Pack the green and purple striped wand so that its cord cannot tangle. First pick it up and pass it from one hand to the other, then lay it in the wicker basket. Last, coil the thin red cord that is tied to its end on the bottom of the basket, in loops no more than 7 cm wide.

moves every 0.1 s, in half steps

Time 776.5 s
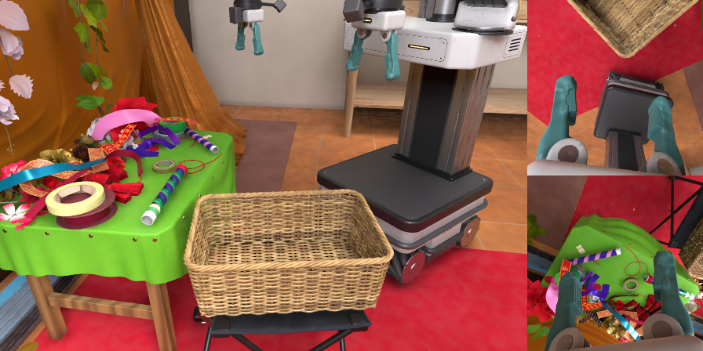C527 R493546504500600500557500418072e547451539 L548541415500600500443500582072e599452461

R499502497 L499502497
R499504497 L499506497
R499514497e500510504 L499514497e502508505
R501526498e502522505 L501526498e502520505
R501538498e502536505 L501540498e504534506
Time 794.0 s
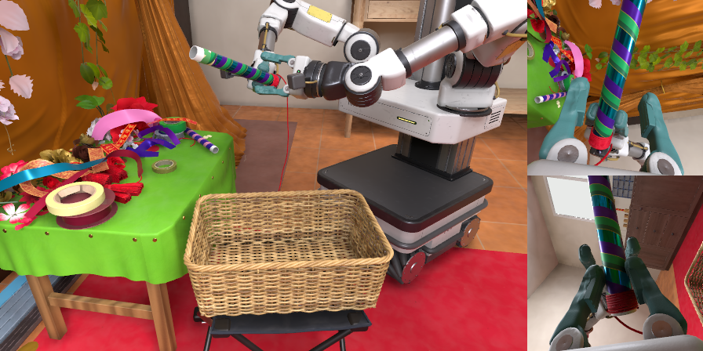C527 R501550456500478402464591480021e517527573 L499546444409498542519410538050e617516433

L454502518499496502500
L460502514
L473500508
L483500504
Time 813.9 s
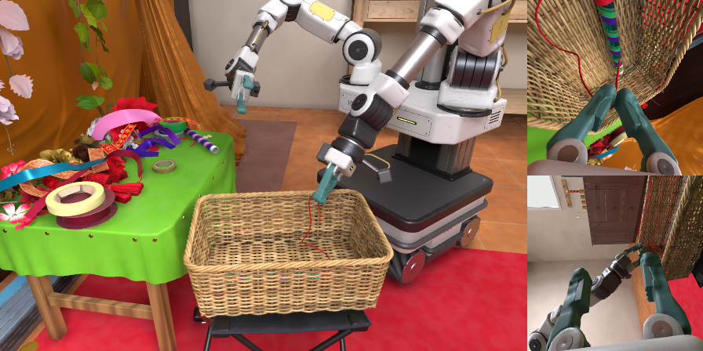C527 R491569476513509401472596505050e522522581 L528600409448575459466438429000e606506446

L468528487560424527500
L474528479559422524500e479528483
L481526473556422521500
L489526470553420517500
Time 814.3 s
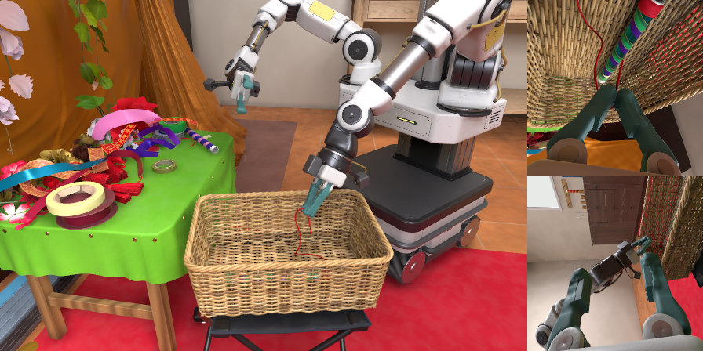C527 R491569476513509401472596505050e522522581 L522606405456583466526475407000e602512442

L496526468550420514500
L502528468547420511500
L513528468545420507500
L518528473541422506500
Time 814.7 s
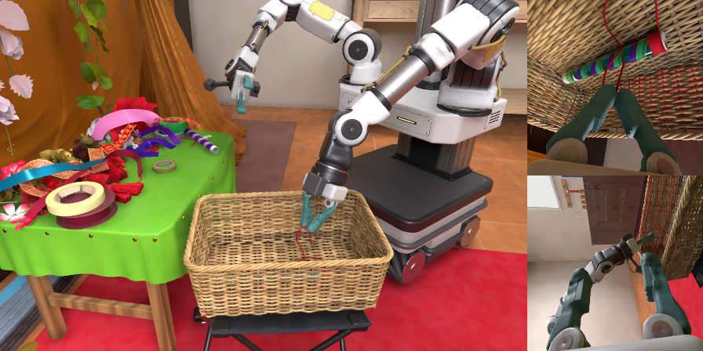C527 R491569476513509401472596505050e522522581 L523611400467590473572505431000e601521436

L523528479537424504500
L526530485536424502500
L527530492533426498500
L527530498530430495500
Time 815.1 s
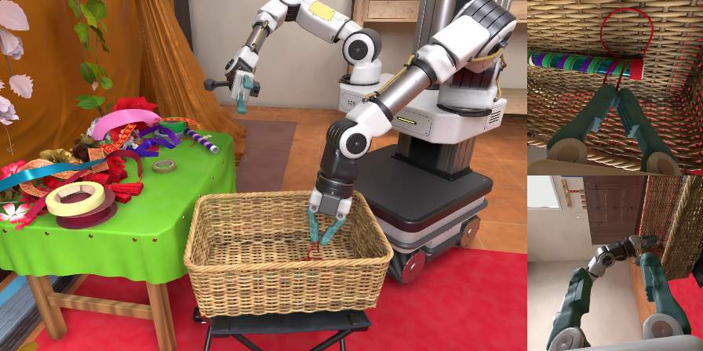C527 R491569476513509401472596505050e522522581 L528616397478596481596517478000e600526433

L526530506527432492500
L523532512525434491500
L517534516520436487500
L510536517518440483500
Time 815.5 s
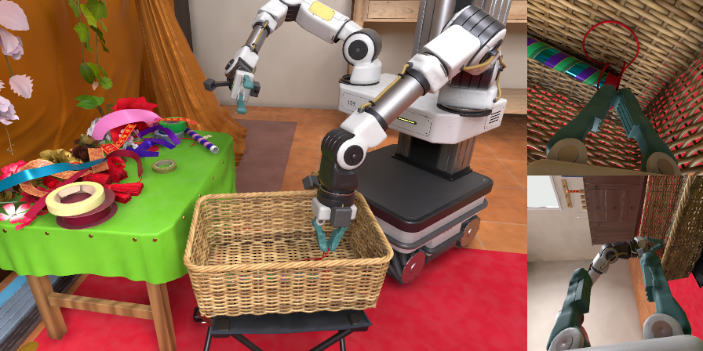C527 R491569476513509401472596505050e522522581 L532621399490599489597512519000e597529433

L503540519512444481500
L500544517507448481500
L498548514501458481500
L496548509499470480500
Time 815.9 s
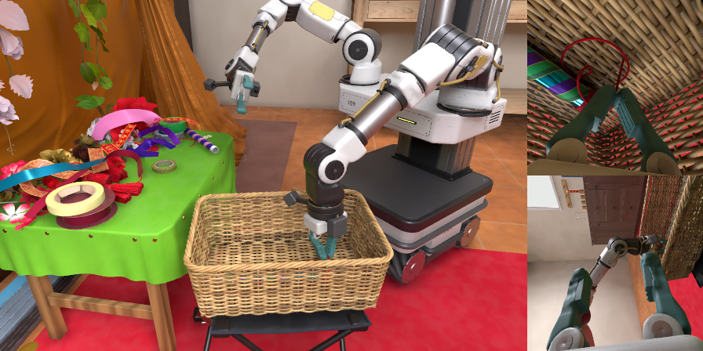C527 R491569476513509401472596505050e522522581 L533630403507600494584497554000e589537436

L497534503499484487500
hold
hold
hold
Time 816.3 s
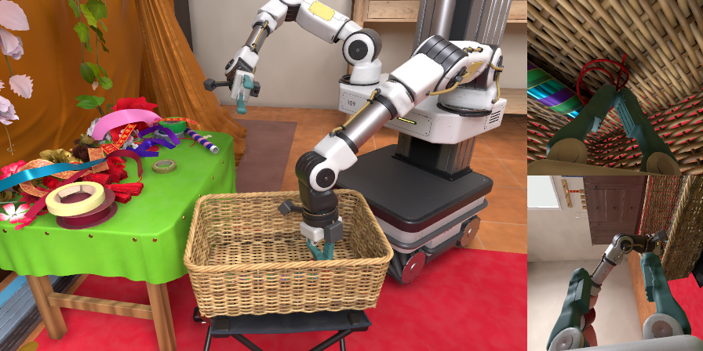C527 R491569476513509401472596505050e522522581 L532633403512599494581494558000e586542437

hold
hold
L498504499
hold
hold
L498502499
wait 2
L499502497500500500514
hold
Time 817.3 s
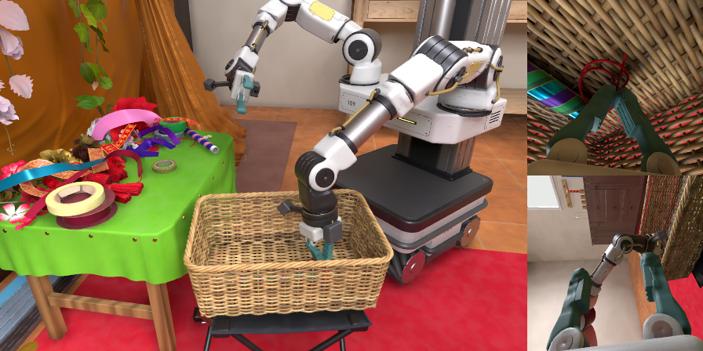C527 R491569476513509401472596505050e522522581 L532633403512599494581494558001e586543437

L500504500
L500504500
hold
hold
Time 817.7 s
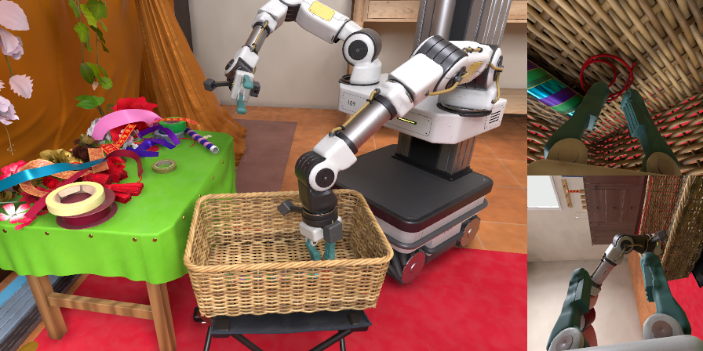C527 R491569476513509401472596505050e522522581 L532633403512599493582494558014e586543437

hold
hold
L499500497
L499496497
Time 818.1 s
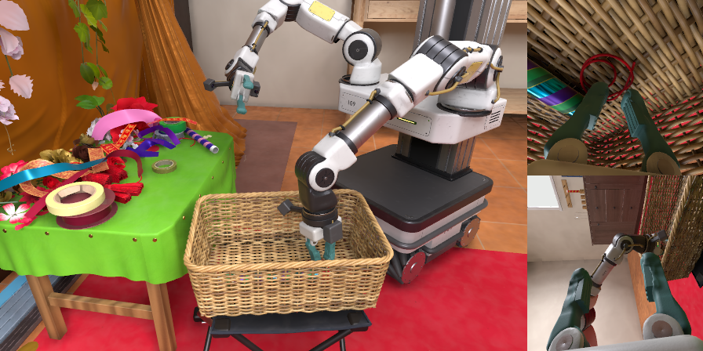C527 R491569476513509401472596505050e522522581 L532633403512599493582494558014e586543437

L498490499
L500484500
L497472497499504502500
L492458493498508506500
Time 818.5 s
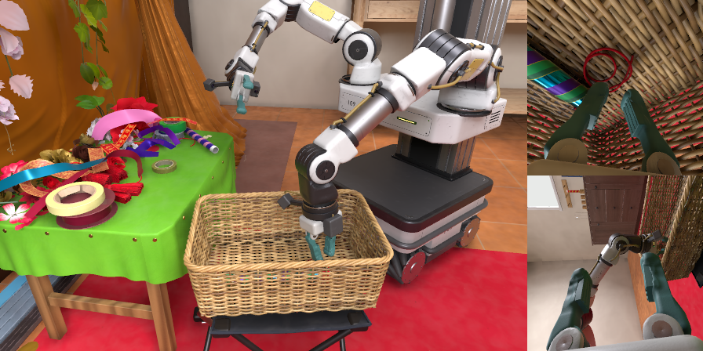C527 R491569476513509401472596505050e522522581 L532628403511599493583495556014e586540437

L487438484494514509500
L486424475490520513500
L486410464490524515500
L492398451487524516500
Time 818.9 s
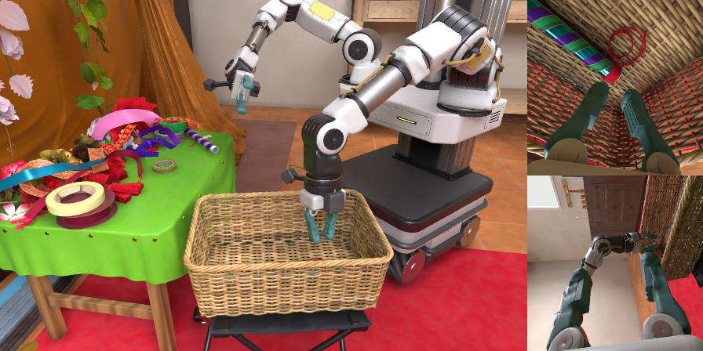C527 R491569476513509401472596505050e522522581 L529612398500599486589506545014e591530437

L497392443485524516500e535436510
L504390437484522513500e537442511
L508394438485520511500
L509406441485518509500
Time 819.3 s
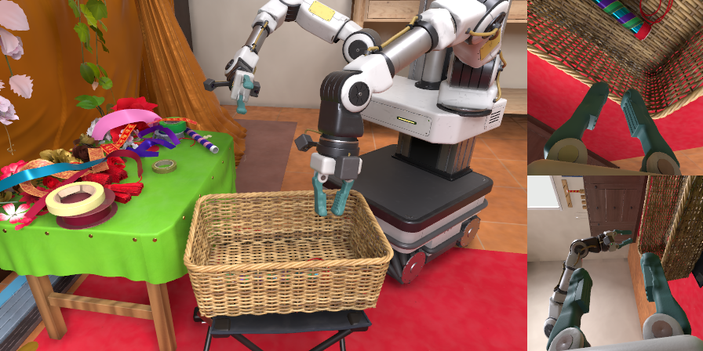C527 R491569476513509401472596505050e522522581 L530591387489596476594518530014e598519438

L506426453488514508500
L505448467491510505500
L501472481495506502500
L500488489
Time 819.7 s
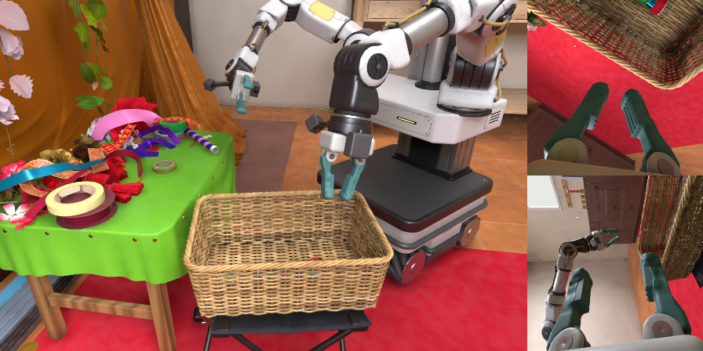C527 R491569476513509401472596505050e522522581 L531581381484595472595523523014e602516438

hold
hold
hold
hold
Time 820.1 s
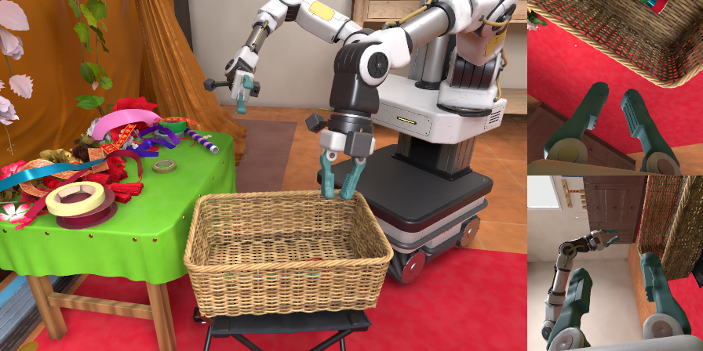C527 R491569476513509401472596505050e522522581 L531581381484595472595523523014e602516438

hold
hold
hold
hold
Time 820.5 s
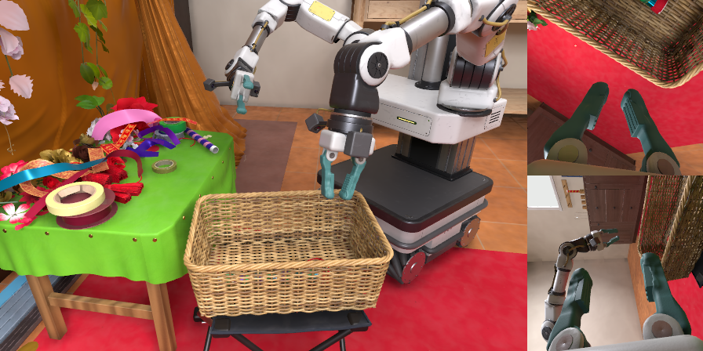C527 R491569476513509401472596505050e522522581 L531581381484595472595523523014e602516438

done
